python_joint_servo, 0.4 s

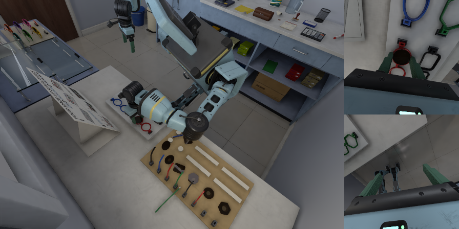R joints 21 132 39 118 134 -86 46, 401 -278 204, 0 0 -100, 0 -100 0, 110. L joints 128 31 -82 96 -88 98 -8, 545 133 38, 0 0 -100, -96 -29 0, 45. Torso joints 254. Base. Camera 702 662 793, -35 -49 -80, -85 52 6
right.servo_j([0.371, 2.305, 0.689, 2.054, 2.338, -1.497, 0.810])
right.gripper.move(0.110)
left.servo_j([2.227, 0.537, -1.439, 1.673, -1.537, 1.712, -0.141])
left.gripper.move(0.045)
torso.move(0.254)
base.move(0.000, 0.000, 0.000)

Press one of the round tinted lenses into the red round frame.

left.servo_j([2.228, 0.537, -1.439, 1.674, -1.536, 1.713, -0.141])
left.gripper.move(0.060)
